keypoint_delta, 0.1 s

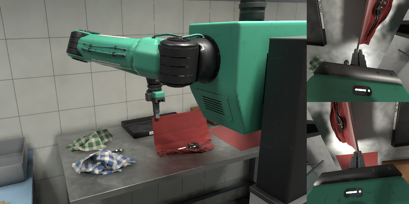R 241 393 1270, 4 100 -9, -41 9 91, 2. L 5 394 1166, 4 100 -8, 41 -9 -91, 2. Base. Camera 567, -1 27 96, 100 3 0

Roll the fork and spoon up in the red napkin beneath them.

R489517525506498487502501494 L490517525505498487501501495
